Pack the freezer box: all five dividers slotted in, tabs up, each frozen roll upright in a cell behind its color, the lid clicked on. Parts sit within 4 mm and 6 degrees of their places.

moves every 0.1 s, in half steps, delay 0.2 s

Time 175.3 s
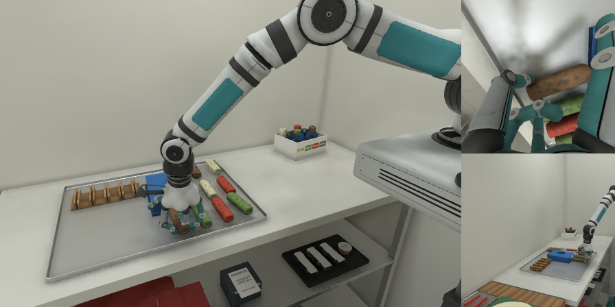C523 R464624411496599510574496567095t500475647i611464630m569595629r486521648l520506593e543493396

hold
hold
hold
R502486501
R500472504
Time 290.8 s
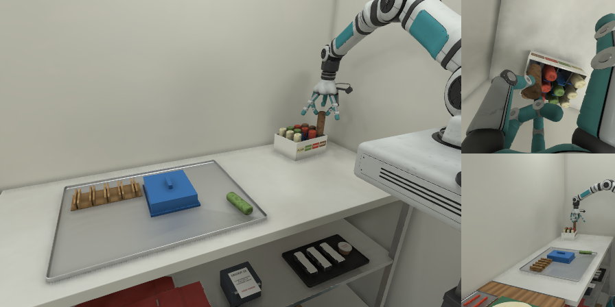C523 R600583558497600504400497508093t500478645i611464630m569595629r486520647l520506593e614480461

R501560496
R501550498
R501538498
R501522498
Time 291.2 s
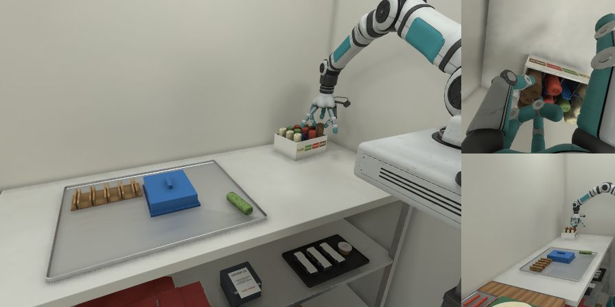C523 R600596558497600505400497508093t500478645i611464630m569595629r486520647l520506593e614486465

R501510496
R501500498
R501498498
hold
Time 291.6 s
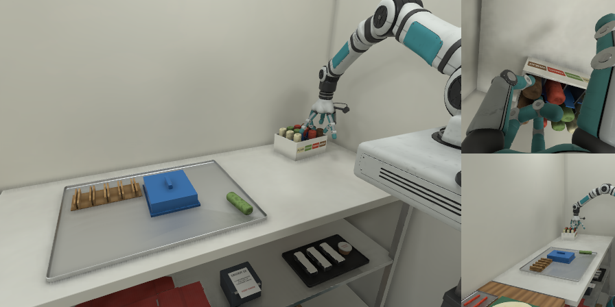C523 R600602558497600505400496508093t500478645i611464630m569595629r486520647l520506593e614489466

hold
Rt500490500r496506500
Rt500490498r496505499
Rt500492497
